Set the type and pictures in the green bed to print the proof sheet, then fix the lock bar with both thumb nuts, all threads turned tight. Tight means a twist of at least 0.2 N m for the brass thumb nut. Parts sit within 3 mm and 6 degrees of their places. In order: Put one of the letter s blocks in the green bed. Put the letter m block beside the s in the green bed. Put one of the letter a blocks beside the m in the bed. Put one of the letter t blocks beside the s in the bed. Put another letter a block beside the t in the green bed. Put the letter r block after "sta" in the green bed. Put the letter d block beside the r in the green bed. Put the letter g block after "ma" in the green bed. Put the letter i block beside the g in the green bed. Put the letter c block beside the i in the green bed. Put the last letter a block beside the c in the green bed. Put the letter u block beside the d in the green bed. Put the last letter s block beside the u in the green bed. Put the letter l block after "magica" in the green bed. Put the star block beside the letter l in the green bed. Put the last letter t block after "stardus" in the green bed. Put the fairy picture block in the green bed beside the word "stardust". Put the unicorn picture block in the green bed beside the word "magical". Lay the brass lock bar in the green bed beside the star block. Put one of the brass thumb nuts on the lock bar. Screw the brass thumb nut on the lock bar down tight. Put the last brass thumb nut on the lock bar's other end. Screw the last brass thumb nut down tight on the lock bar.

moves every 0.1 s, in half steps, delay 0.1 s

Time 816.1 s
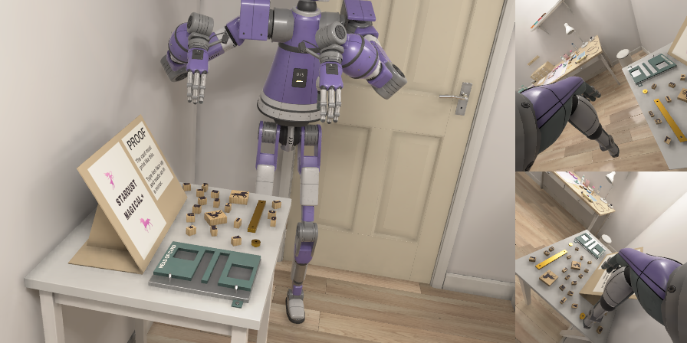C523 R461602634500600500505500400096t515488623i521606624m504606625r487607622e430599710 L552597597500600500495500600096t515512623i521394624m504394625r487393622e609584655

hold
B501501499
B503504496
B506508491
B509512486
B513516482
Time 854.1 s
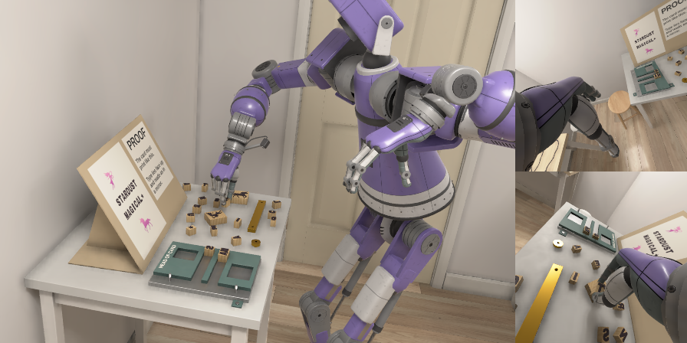C523 R488664579500600501452501412010t515528624i516562625m507544566r490542557e514594673 L565591468500600500598500522096t515512623i521394624m504394625r487393622e660566477

R483488373499576502500m500501498r500501499
R484492367499580502500
R485496368500578500500
R487500369500578500500t502513497i501488497m500500499e488556304
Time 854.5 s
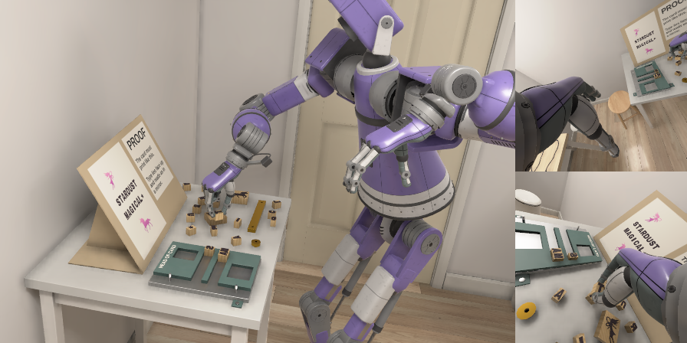C523 R484662553500600500413500450010t515528624i516562625m507545563r490543556e507616646 L565591468500600500598500522096t515512623i521394624m504394625r487393622e660566477

R488506376502574501500e499528309
R490512381502570501500e517512318
R494518405502556501500
R496516431502540501500
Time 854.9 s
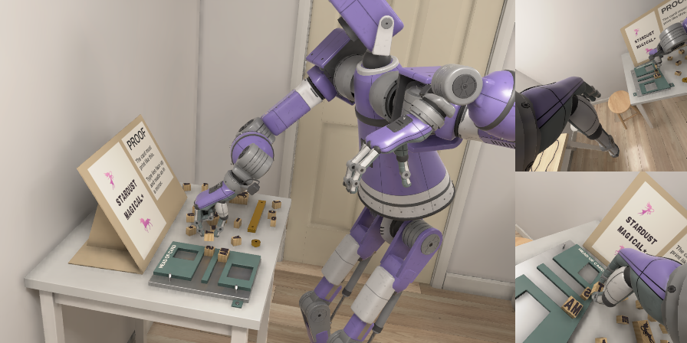C523 R481663528501600499400501500010t516529624i515563626m507545563r490543556e507624608 L565591468500600500598500522096t515512623i521394624m504394625r487393622e660566477

R498514459502524501500
R497506483
hold
R500500500499500502500
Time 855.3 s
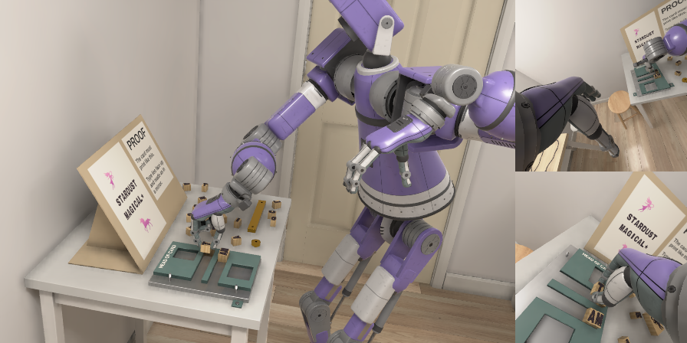C523 R481665521500600500401500515010t516529624i515563626m507545563r490543556e511623592 L566591468500600500598500522096t515512623i521394624m504394625r487393622e660566477

hold
R502502501500500500500
R502508501
R503522499500498500500
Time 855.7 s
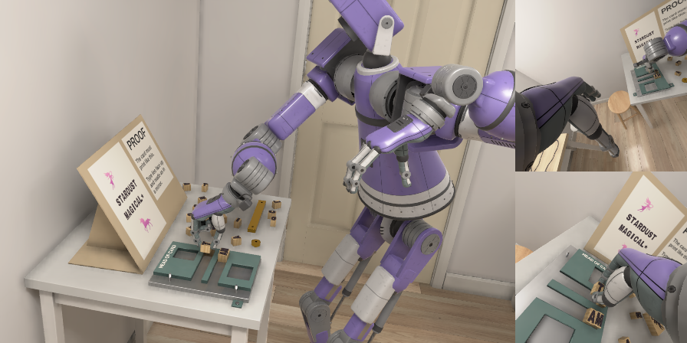C523 R481665521500600500401500515010t516529624i515563626m507545563r490543556e511624592 L566591468500600500598500522096t515512623i521394624m504394625r487393622e660566477

R503528499
R500530500500498500500
R500522500
R500518500t500512497i502486496
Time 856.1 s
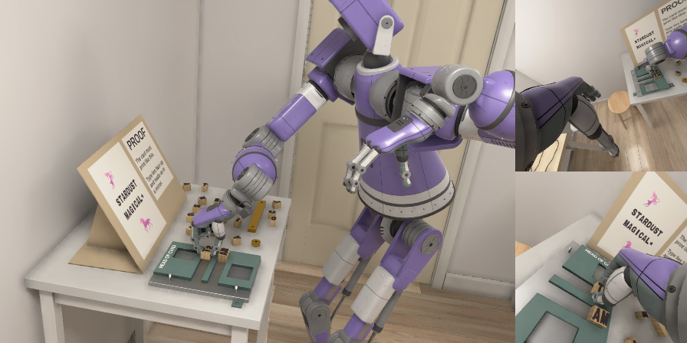C523 R481671521500600500401500514010t516529624i515563626m507545563r490543556e512625593 L566591468500600500598500522096t515512623i521394624m504394625r487393622e660566477

R500510500
R500506500
hold
hold
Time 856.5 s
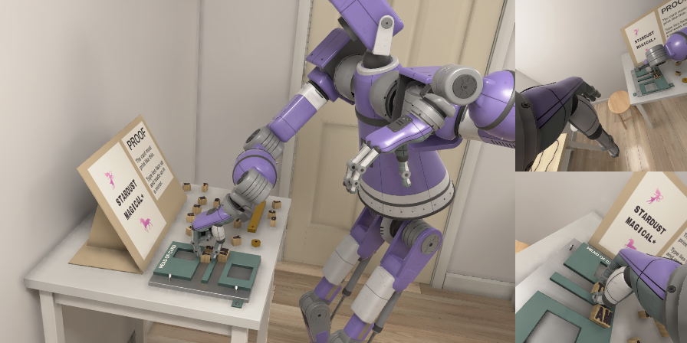C523 R481673520500600500401500514010t516529624i515562626m507545562r490543556e513626593 L566591468500600500598500522096t515512623i521394624m504394625r487393622e660566477

R500502500t500509498i501490497
Rt500503499i500497499
Rt500499500i500501500
R502500501t500499500i500502500
R502496501t500499500
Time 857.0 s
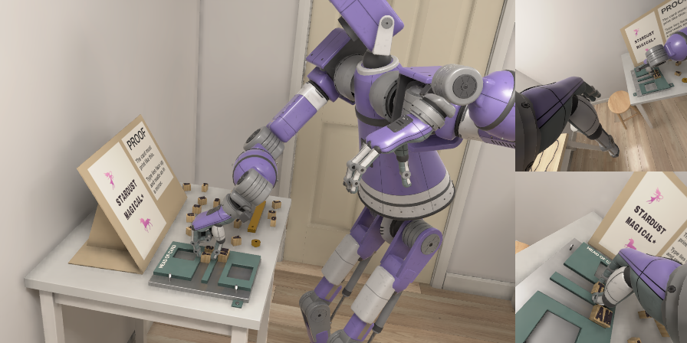C523 R481673520500600500401500514011t515527625i515563626m507545562r490543556e513626593 L566591468500600500598500522096t515512623i521394624m504394625r487393622e660566477

R500492500t500498500i499502500
R498482499t500495500i499506500m500500502r500499501
R502476501500498500500t500498500i500504500r500499504
R511474519500488500500t500495500i500506499m500499507r500499505
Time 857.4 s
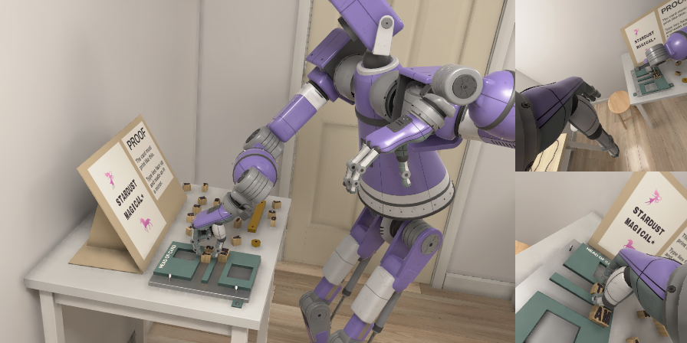C523 R481671520500600500401500514016t515525625i515566626m507545563r490543556e513626593 L565591468500600500598500522096t515512623i521394624m504394625r487393622e660566477

R525478539500476500500t500498500m500499504r500499505e480502559
R540484564500460500500t500499500i500502500m499500506r500499505
R553490582501450498500m499500505r500499505
R559500592501444498500i500499500m500500502
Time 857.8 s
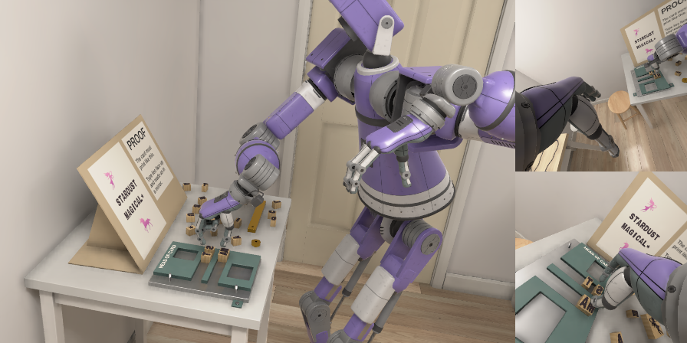C523 R486666528499600499400499497021t515522625i515572625m507544569r490541562e509626604 L565591468500600500598500522096t515512623i521394624m504394625r487393622e660566477

R557506587501446498500m500500502e492488628
R548512571501456498500m500500502
R534516548501468498500
R517512524501484498500
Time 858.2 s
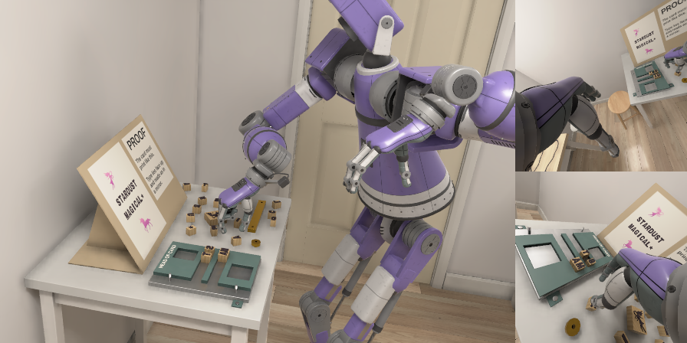C523 R497667545499600500408499461020t515522625i515571626m506544572r490541566e508625630 L566591468500600500598500522096t515512623i521394624m504394625r487393622e660566477

Rm500500501
hold
hold
R498518499
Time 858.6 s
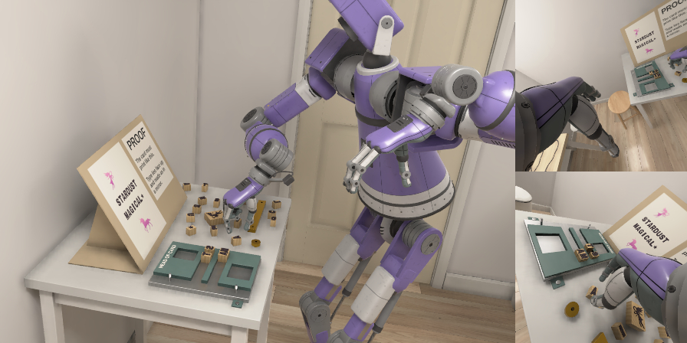C523 R499668548500600500411500455020t515522625i515571625m506544574r490541566e509624634 L566591468500600500598500522096t515512623i521394624m504394625r487393622e660566477

R497534501
R499536502
R499526502t500503500i500497500
R500516500t500506500i500494500
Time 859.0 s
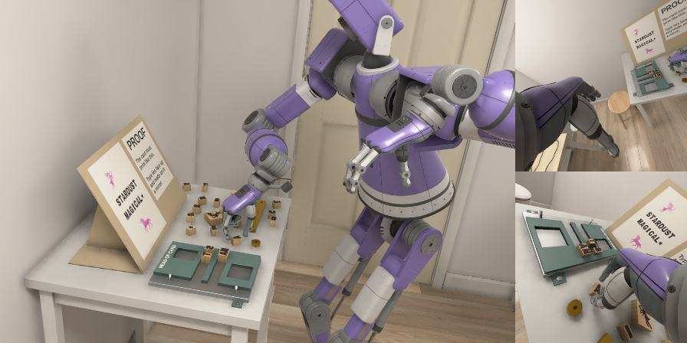C523 R499674548500600500411500455020t515522625i515571625m506544574r490541566e510625635 L565591468500600500598500522096t515512623i521394624m504394625r487393622e660566477

R500510500
Rt500505500i500494500
Rt500505500i501494500
R500500500t500505500i501494500
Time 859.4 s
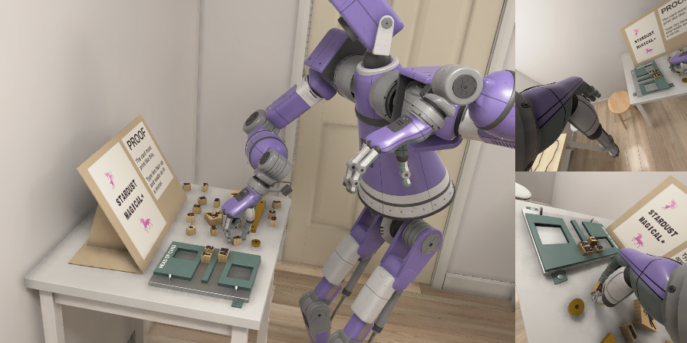C523 R499676548500600500411500455011t515528625i515565626m506544574r490541566e511626635 L566591468500600500598500522096t515512623i521394624m504394625r487393622e660566477

Rt500503499i501496499
R500498500t501507497i501492497m500500498r500500498
R500492500t501512496i502488496m500500497r500500497
R500482500
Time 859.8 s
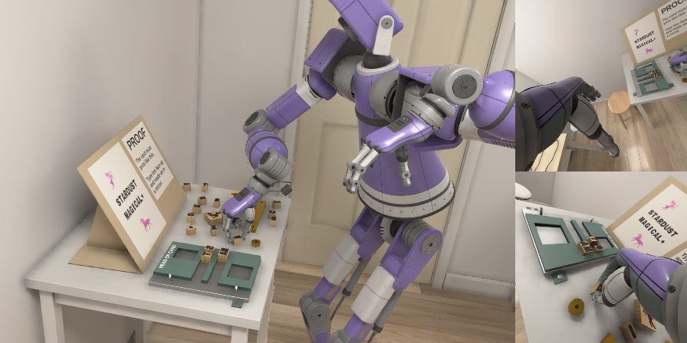C523 R499676548500600500411500455010t515529624i516563625m506544573r490541565e511626635 L565591468500600500598500522096t515512623i521394624m504394625r487393622e660566477

R500468500i501489497m500500497r500500497e488488496
R497458496500502500500m500500497r500500497e484486492
R488456479500512500500m500500497e486494466
R475462456500524500500m500500497r500501497e488504434
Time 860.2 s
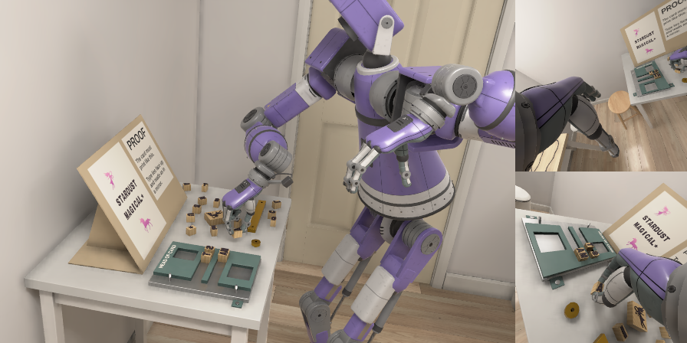C523 R499669548500600500410500456009t515529624i515563625m506544569r490541561e509624634 L566591468500600500598500522096t515512623i521394624m504394625r487393622e660566477

R459466426500538500500e491508393
R445474404500552500500m500500497r500501497e498506360
R439486389500558500500e509496343
R441500395502556501500m500500497r500501498
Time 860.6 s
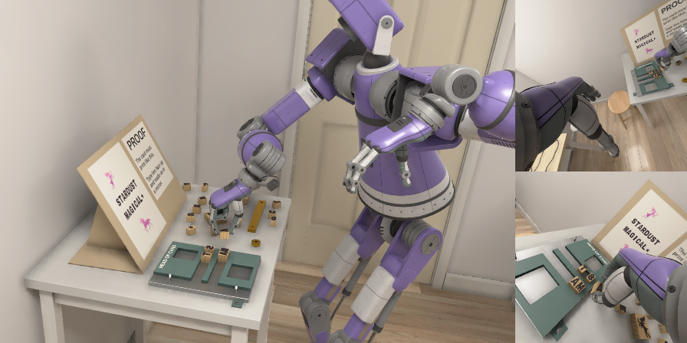C523 R489663531501600500401501485010t515529624i515563625m507544566r490542558e507625614 L565591468500600500598500522096t515512623i521394624m504394625r487393622e660566477

R454512417501544503500
R470520443499532502500
R485516472499516502500m500501499r500501499
R494506490
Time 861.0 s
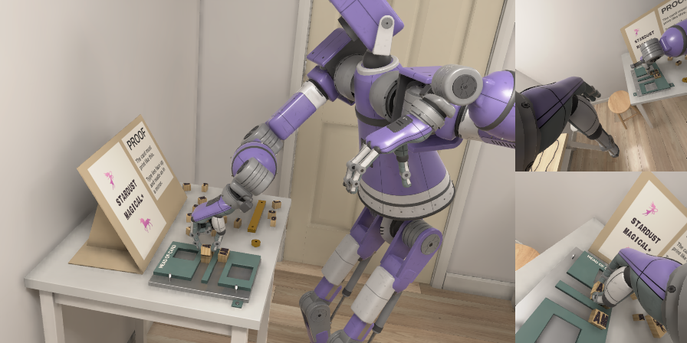C523 R481665516501600500401501514010t515529624i515563625m507544564r490543556e511622589 L566591468500600500598500522096t515512623i521394624m504394625r487393622e660566477

hold
hold
R497514501499500502500
R497528501
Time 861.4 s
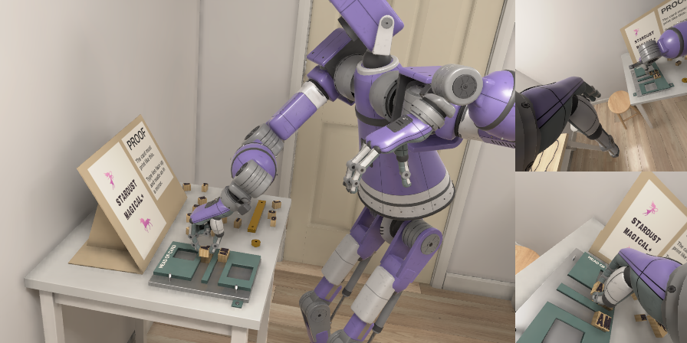C523 R480665516500600500401500515010t515529624i515563625m507545563r490543556e512622587 L566591468500600500598500522096t515512623i521394624m504394625r487393622e660566477

R500532500500502500500
R502526501
R500518500
R500514504
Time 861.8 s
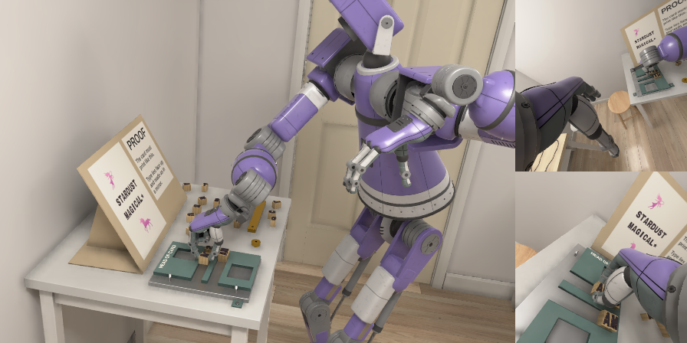C523 R480671516500600500401500516010t515529624i515563625m507545563r490543556e514623587 L566591468500600500598500522096t515512623i521394624m504394625r487393622e660566477

R502508510
R502504519
R503502521
R503502521
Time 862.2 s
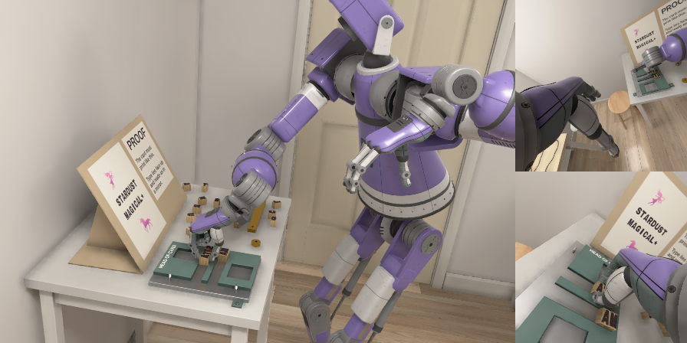C523 R481673518500600500401500516010t515529624i515563625m507545563r490543556e514625589 L566591468500600500598500522096t515512623i521394624m504394625r487393622e660566477

R503500513
hold
R500500500
hold
Rt501509498i501492498
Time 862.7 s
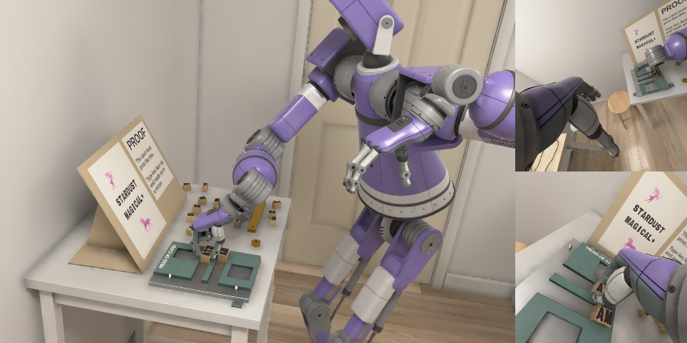C523 R481673520500600500401500516010t515529624i515563625m507545563r490543556e514626592 L566591468500600500598500522096t515512623i521394624m504394625r487393622e660566477

Rt500503499i500497499
R500502500t500499500i500501500
Rt500499500i500501500
R502500501t500498500i500502500
R502496501t500498500i500503500
R500492500t500497500i500503500e493494501
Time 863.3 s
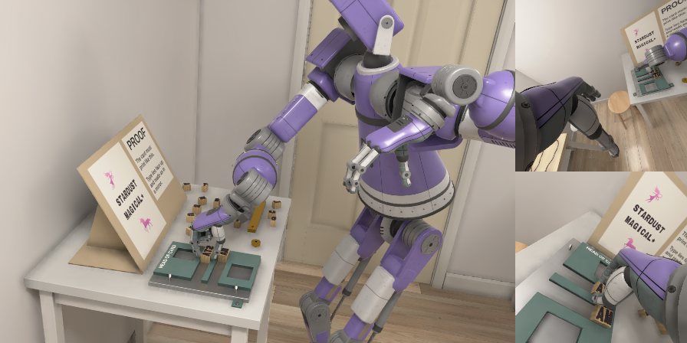C523 R481673520500600500401500516013t515527624i515565626m507545563r490543556e514626592 L566591468500600500598500522096t515512623i521394624m504394625r487393622e660566477

R498482499t500498500i500503500m500500502r500499502e488490501
R498474504i500503500m500499506r500499505
R495476529t500497500i500503500m500500506r500499505
R489482559m500500506r500499505
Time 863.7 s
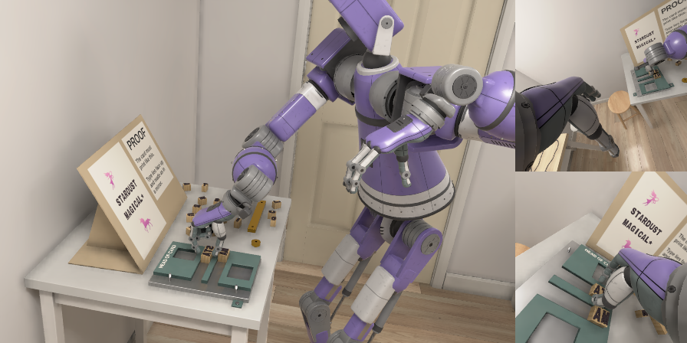C523 R481670521500600500401500516017t515525624i515569626m507545565r490543558e512625592 L565591468500600500598500522096t515512623i521394624m504394625r487393622e660566477

R481486593500502500500t500498500m499501503r500499505
R473488618r500499504e480504613
R472494629501502498500m500500502r500499503e483496623
R470496632501504498500m500500502e492490628
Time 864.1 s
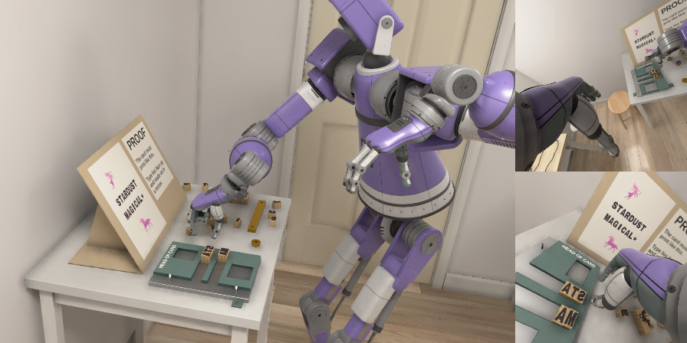C523 R478666538500600500401500516021t515522624i515571626m506545571r490541564e508626609 L566591468500600500598500522096t515512623i521394624m504394625r487393622e660566477

R472498633r500499501e501484628
R472502633m500500501e508476627
R471506631500502500500m500499501e515470623
R473510627500504500500e521462615
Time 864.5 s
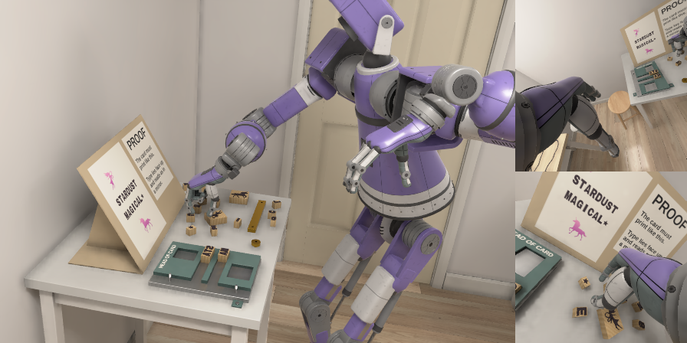C523 R472666566500600500402500518021t515522624i515571626m506545573r490540566e508623636 L566591468500600500598500522096t515512623i521394624m504394625r487393622e660566477

R479512601m500499501
R485512571
R491510536m500500501
R496502512
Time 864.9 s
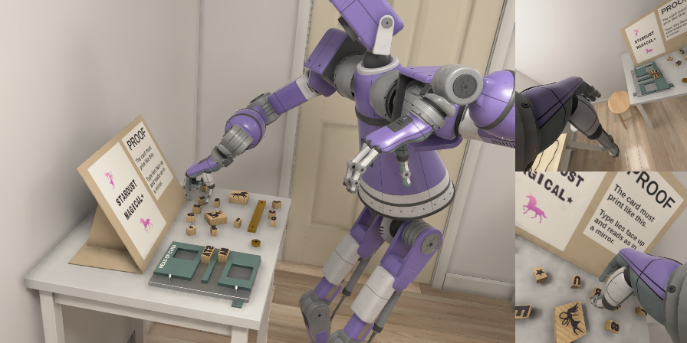C523 R467668587500600499402500520020t515522624i515571626m506543574r490540566e512616655 L566591468500600500598500522096t515512623i521394624m504394625r487393622e660566477

hold
hold
R500518500
R499534502
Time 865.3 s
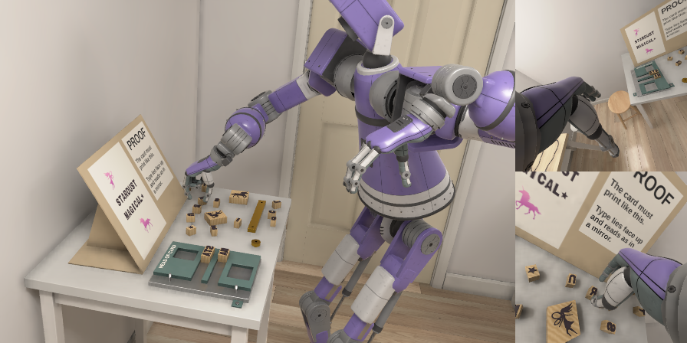C523 R467668589500600500402500520020t515522624i515571626m506543574r490540566e513615657 L566591468500600500598500522096t515512623i521394624m504394625r487393622e660566477

R500536500
R500526500t500502500i500497500
R500516500t500505500i500494500
R502510501
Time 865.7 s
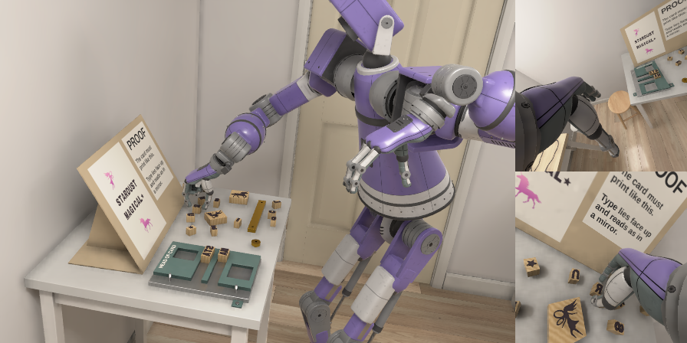C523 R466675589500600500402500520019t515523624i515570626m506543574r490540566e514618656 L565591468500600500598500522096t515512623i521394624m504394625r487393622e660566477

Rt500504500i500494500
Rt500504500i500494500
Rt500504500i500494500
Rt500501500i500497499
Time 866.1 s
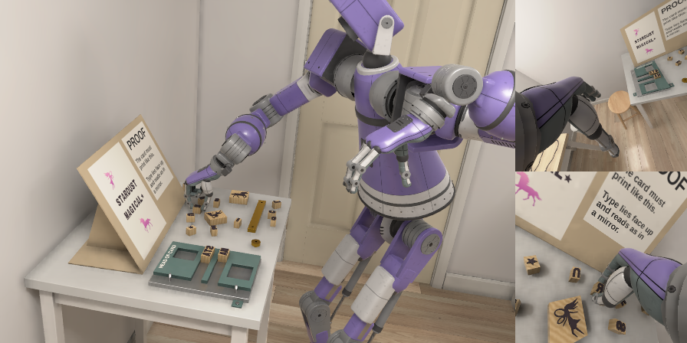C523 R467676589500600500402500520011t515527624i515564626m506544574r490540566e515618656 L566591468500600500598500522096t515512623i521394624m504394625r487393622e660566477

R500498500t500506498i501493497m500500498r500500499
R500492500t501510497i502489496m500500497r500500497
R498482499t501512497
R500468500t501512497i502490497m500500497r500500497
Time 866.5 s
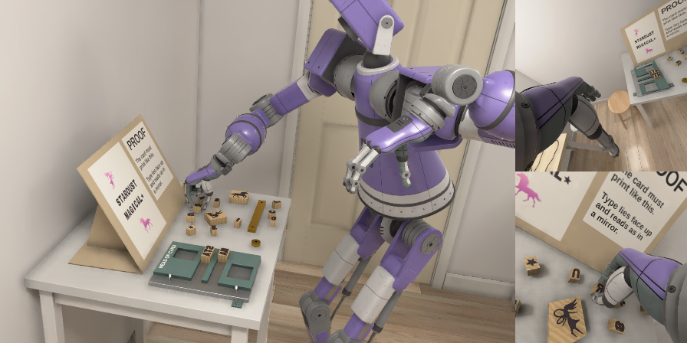C523 R467675589500600500402500520010t515528624i515562625m506544572r490540564e515618656 L565591468500600500598500522096t515512623i521394624m504394625r487393622e660566477

R502460496m500500497r500500497
R504462479m500500497e483494485
R507472454m500500497r500501497
R515476420
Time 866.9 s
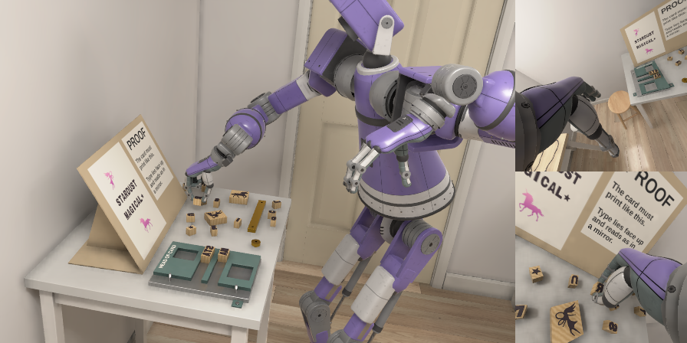C523 R467667586500600500402500520010t515528624i516562625m506544569r490540561e513616655 L566591468500600500598500522096t515512623i521394624m504394625r487393622e660566477

R520476392501498498500m500500497r500501497
R523478377500496500500e475528385
R524484376m500500497r500501498e479520380
R524490376500498500500e486514379
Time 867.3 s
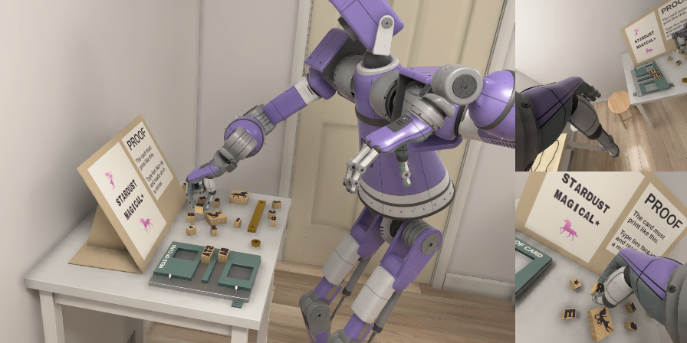C523 R471663564500600500402500518010t515528624i516562625m507544566r490541557e508622637 L565591468500600500598500522096t515512623i521394624m504394625r487393622e660566477

R524494376500496500500e494510377
R524498376m500501498r500501499e502502378
R523504377e510496382
R522510384499498502500
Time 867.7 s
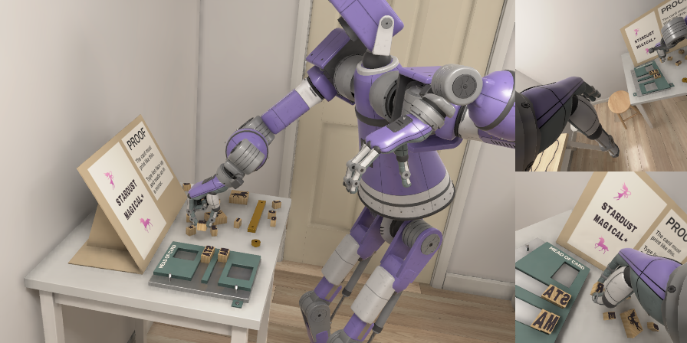C523 R476662538500600500401500517010t515528624i516562625m507545563r490543556e506624612 L565591468500600500598500522096t515512623i521394624m504394625r487393622e660566477

R521514394
R517514421500498500500
R511514447
R503510477
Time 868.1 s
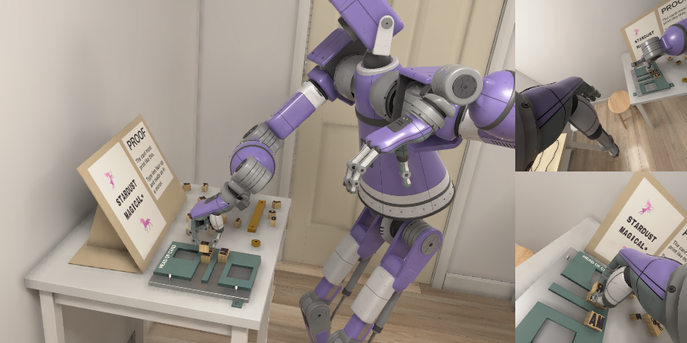C523 R480665518500600501401500516010t515528624i516562625m507545562r490543556e510622590 L566591468500600500598500522096t515512623i521394624m504394625r487393622e660566477

R500504491497498501500
R500500500
hold
R499502502500502500500
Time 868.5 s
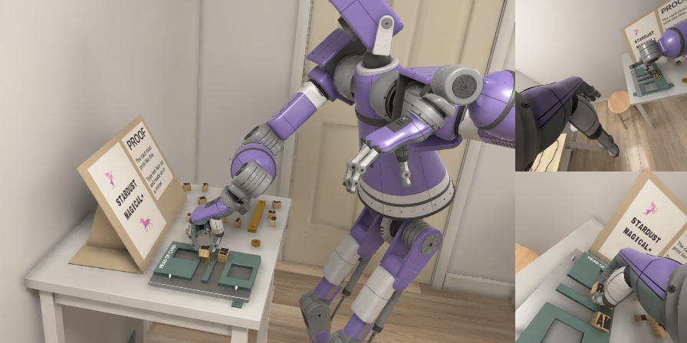C523 R480665516500600500401500515010t515528624i516562625m507545562r490543556e512622588 L565591468500600500598500522096t515512623i521394624m504394625r487393622e660566477

R500514500500504500500t502512497i501490497
R500526500500508500500
R500530500
R499526502
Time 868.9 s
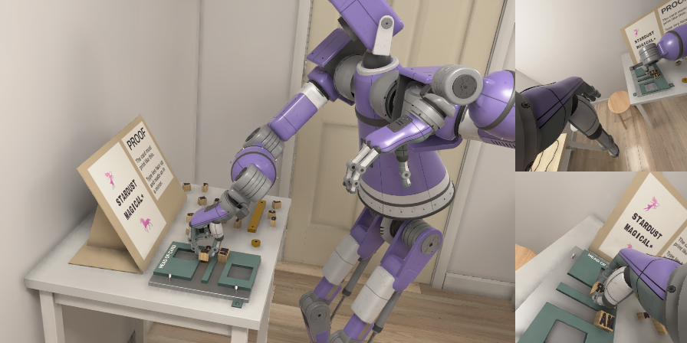C523 R480669516500600500402500518010t516528624i516562625m507545562r490543556e513623587 L566591468500600500598500522096t515512623i521394624m504394625r487393622e660566477

R499520502
R501514503
R501508503
R500504504
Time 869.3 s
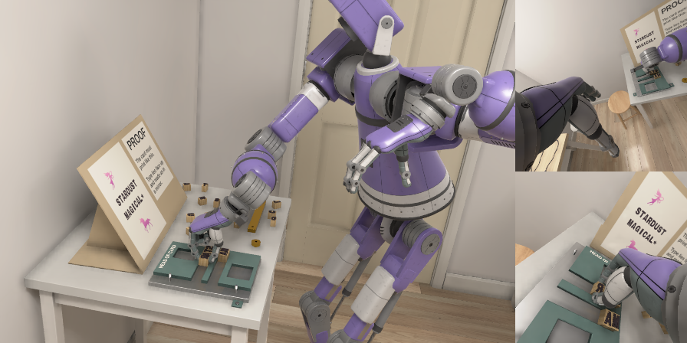C523 R480673516500600500402500519010t516528624i516562625m507545562r490543556e514624587 L566591468500600500598500522096t515512623i521394624m504394625r487393622e660566477

hold
hold
hold
R500502500t501506499i501495499
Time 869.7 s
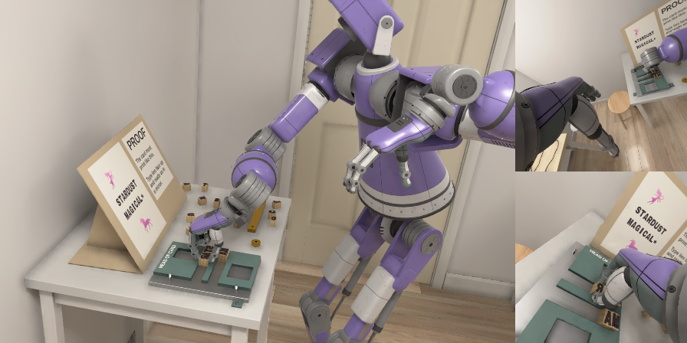C523 R480673517500600500402500519010t516528624i516562625m507545562r490543556e514624588 L566591468500600500598500522096t515512623i521394624m504394625r487393622e660566477

Rt500499500i500499500
R502502501i500501500
R504500500t500498500i500502500
R503496499t500498500i500502500e496494500
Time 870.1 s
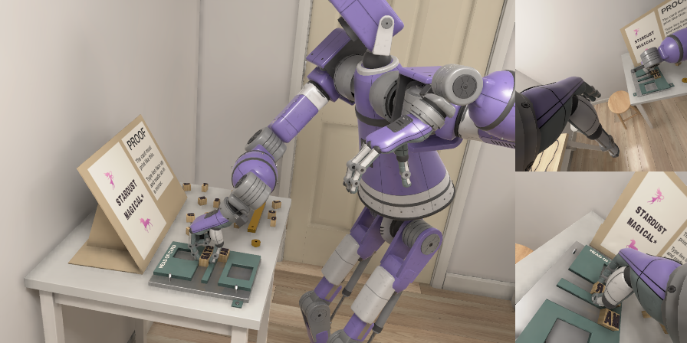C523 R480673517500600500402500519013t516526624i516564625m507545562r490543556e514624588 L566591468500600500598500522096t515512623i521394624m504394625r487393622e660566477

R503492499i500502500
R500482500t500499500i500502500
R500476504i500503500m500499503r500499503
R501478525t500498500i500505500m500499506r500498506
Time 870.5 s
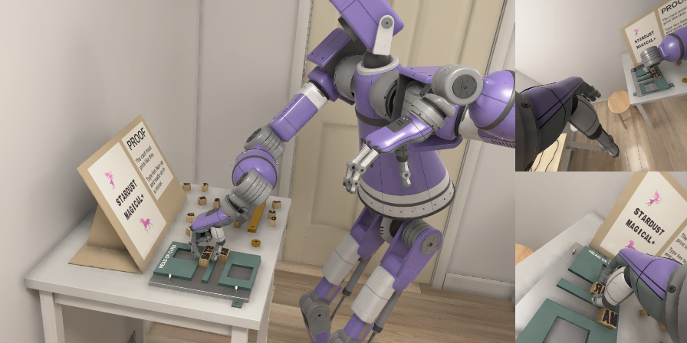C523 R481670517500600500402500518016t515525624i516566626m507545563r490543556e513624588 L566591468500600500598500522096t515512623i521394624m504394625r487393622e660566477

R503488553500496500500r500497507
R506494590500494500500i499503500m500500506r500499506
R507492620500492500500m500500506r500500504e479516623
R506490637501492498500t500499500e482506640
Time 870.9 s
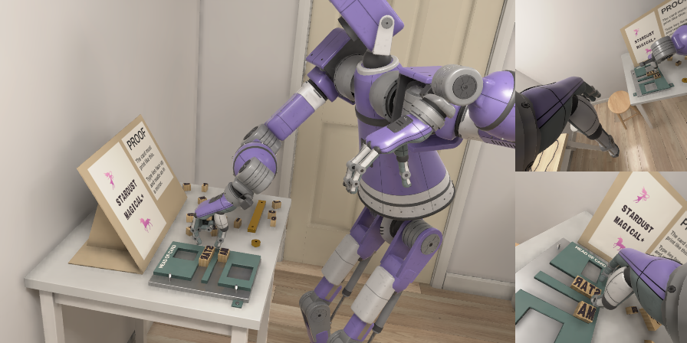C523 R482668530500600500401500516019t515523624i515571625m507544570r490540564e511626599 L565591468500600500598500522096t515512623i521394624m504394625r487393622e660566477

R502492640501490498500e490496645
R500494639501490498500m500500501r500500501e500486648
R498494635501488498500e507472647
R492494637503488499500e516454648
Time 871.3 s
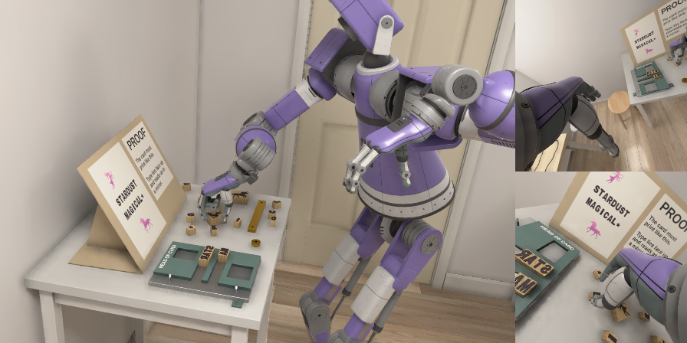C523 R482666559500600499400500508020t515523624i515571626m507544573r490541566e509626629 L565591468500600500598500522096t515512623i521394624m504394625r487393622e660566477

R489496640500486500500e524436650
R482496634500486500500e531418645
R476498638500484500500e537400637
R465496632500482500500e541384619
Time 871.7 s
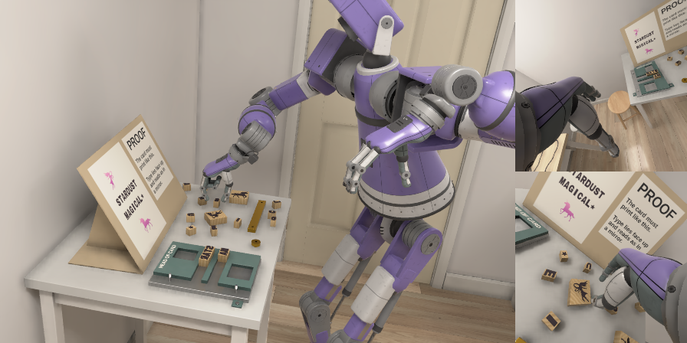C523 R480665587500600500400500498020t515522624i515571626m507544574r490541566e514613660 L566591468500600500598500522096t515512623i521394624m504394625r487393622e660566477

R456500632499482497500
R441498627498480499500
R430500615498478499500
R412500601500474500500
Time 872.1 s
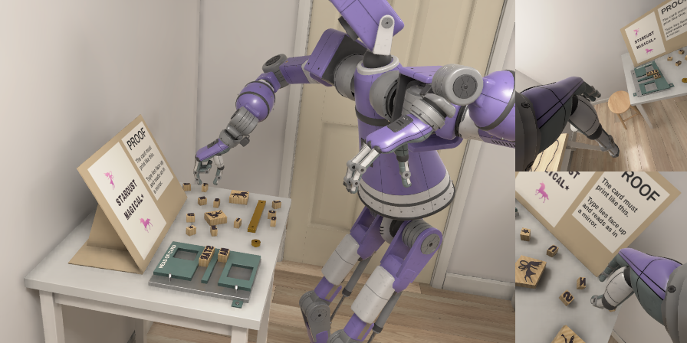C523 R470665614500600499401500484020t515522624i515571626m507544574r490541566e522590681 L566591468500600500598500522096t515512623i521394624m504394625r487393622e660566477

R394502583500472500500
R378504558499472502500
R370508532499474502500
R375512505499478502500
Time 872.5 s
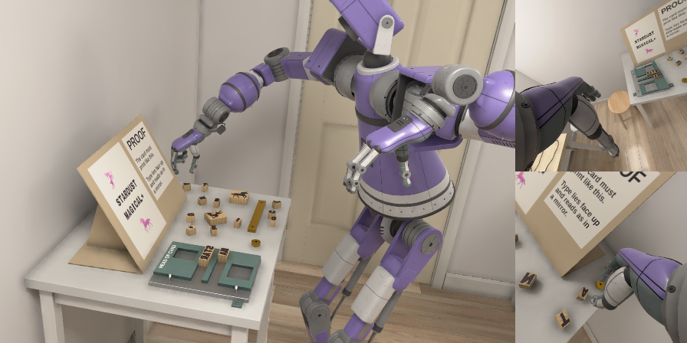C523 R447666630501600499406500465020t515522624i515571626m507544574r490541566e523584683 L566591468500600500598500522096t515512623i521394624m504394625r487393622e660566477

R384514487502480501500
R414512480502484501500
R444508483502490501500
R474506489
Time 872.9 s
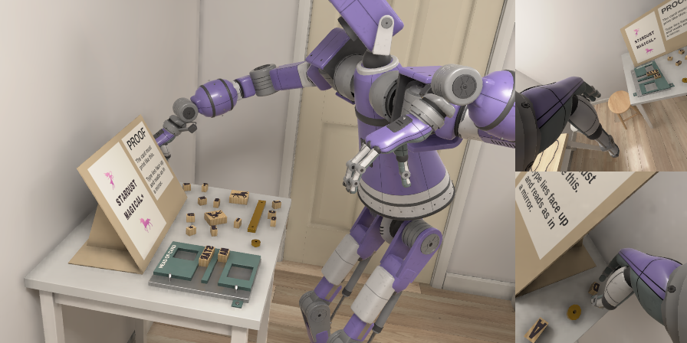C523 R426668628501600499411500454020t515522624i515571626m507544574r490541566e512595670 L565591468500600500598500522096t515512623i521394624m504394625r487393622e660566477

hold
R499502497
hold
hold
R502518501500498500500
